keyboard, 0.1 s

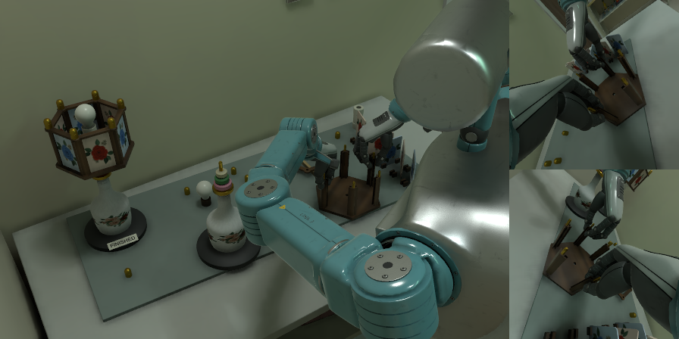R 257 835 1118, 0 100 0, -100 0 0, 7, tips 15 35 125, 24 54 125, 7 58 126. L 127 833 1044, 0 100 0, -50 0 -87, 6, tips 15 -35 124, 24 -54 125, 6 -58 125. Base. Camera 927, -3 60 80, 100 5 0

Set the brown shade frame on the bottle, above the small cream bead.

R> a2 r9 s1 x7 L> a1 r8 s1 x6
